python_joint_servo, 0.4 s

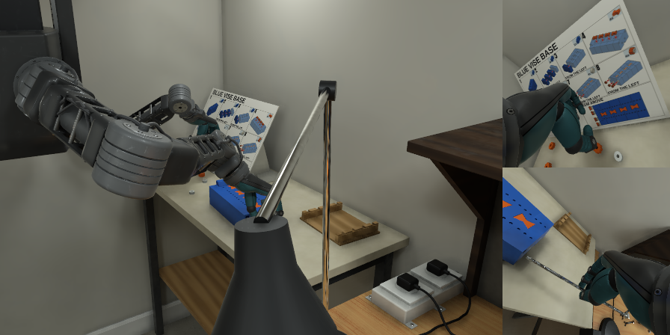R joints 57 78 -81 128 28 -72 66, 460 -359 88, -1 -27 -96, 99 -11 2, 1, tips 15 38 124, 24 54 126, 7 55 125, -10 42 56. L joints 22 21 -30 115 -7 -102 56, 537 198 120, 7 4 -100, -86 -50 -9, 14, tips 18 -27 106, 17 -68 107, 6 -43 75, -10 -40 66. Torso joints 428. Base. Camera -1 -1218 595, 42 84 -34, 90 -44 0
right.servo_j([0.996, 1.355, -1.409, 2.232, 0.489, -1.253, 1.145])
right.gripper.move(0.001)
right.move_thumb(0.015, 0.038, 0.124)
right.move_index(0.024, 0.054, 0.126)
right.move_middle(0.007, 0.055, 0.125)
right.move_ring(-0.010, 0.042, 0.056)
left.servo_j([0.385, 0.359, -0.523, 2.013, -0.130, -1.785, 0.985])
left.gripper.move(0.014)
left.move_thumb(0.018, -0.027, 0.106)
left.move_index(0.017, -0.068, 0.107)
left.move_middle(0.006, -0.043, 0.075)
left.move_ring(-0.010, -0.040, 0.066)
torso.move(0.428)
base.move(0.000, 0.000, 0.000)

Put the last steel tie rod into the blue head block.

right.servo_j([0.997, 1.300, -1.407, 2.247, 0.443, -1.379, 1.208])
right.gripper.move(0.000)
right.move_thumb(0.016, 0.050, 0.121)
right.move_index(0.022, 0.048, 0.123)
right.move_middle(0.006, 0.050, 0.123)
left.move_thumb(0.018, -0.026, 0.106)
left.move_middle(0.006, -0.043, 0.074)
